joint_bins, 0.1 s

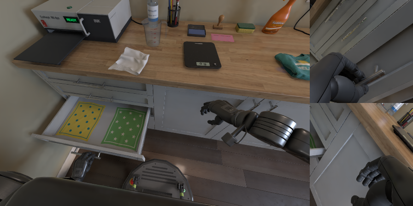R joints 37 70 -48 142 39 -55 40, 377 -177 828, 15 9 -98, 83 53 18, 28, tips 15 25 125, 21 69 125, 4 69 125, -12 69 122, -28 71 109. L joints -17 53 -62 71 -96 -75 163, 178 425 505, 61 9 -78, -78 -8 -62, 1, tips 16 -42 123, 20 -56 126, 4 -60 125, -12 -64 122, -28 -54 109. Torso joints 215. Base. Head 8 50. Camera 123 11 1288, 54 9 -84, 14 -99 -2

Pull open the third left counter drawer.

128 128 128 128 128 128 128 76 128 128 128 128 128 128 128 128 128 128 128 128 128 128 128 127 128 128 128 128 127 128 0 128 128 128 128 128 128 128 128 128 128 128 128 128 128 128 128 128 128 128 128 128
